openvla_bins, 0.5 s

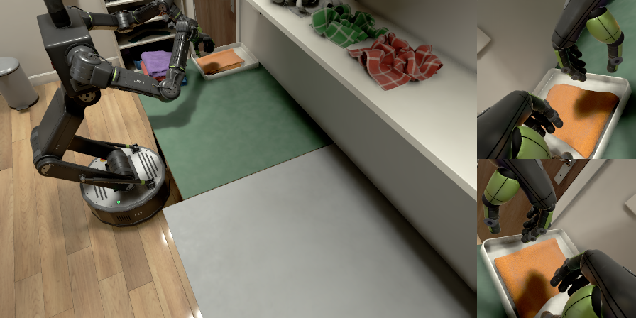R -181 -539 1604, 5 58 81, 54 -70 47, 35, tips 15 22 124, 21 72 125, 4 71 125, -13 72 122, -28 74 109. L -239 -622 1677, 9 66 75, -99 -1 13, 34, tips 15 -22 125, 21 -71 125, 4 -71 125, -12 -72 121, -28 -74 109. Base. Camera 1803, 0 -65 -76

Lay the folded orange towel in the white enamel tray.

134 116 104 133 133 129 92 128 128 128 128 128 128 128 128 128 128 128 128 128 128 128 127 104 114 128 131 121 91 128 128 128 128 128 128 128 128 128 128 128 128 128 128 128 128 128 128
